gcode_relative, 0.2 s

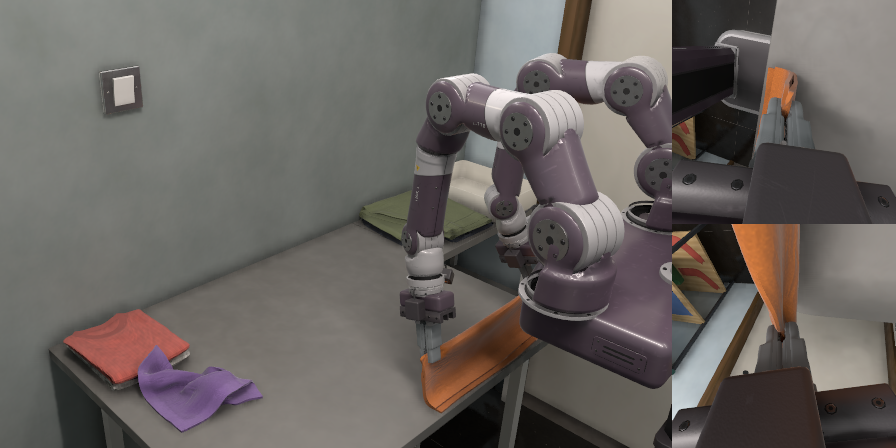R 293 -227 882, -32 -33 -89, 94 -2 -34, 5. L 304 157 879, -27 14 -95, 96 -2 -28, 7. Base. Camera -297 1094 1667, 61 -67 -43, -73 -68 2

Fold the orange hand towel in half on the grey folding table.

T1 G91 G1 X7.5 Y-0.7 Z-9.2 A0.0 B0.0 C0.0 S0.0
T2 G91 G1 X7.7 Y0.1 Z-9.6 A-0.5 B0.3 C0.0 S7.9
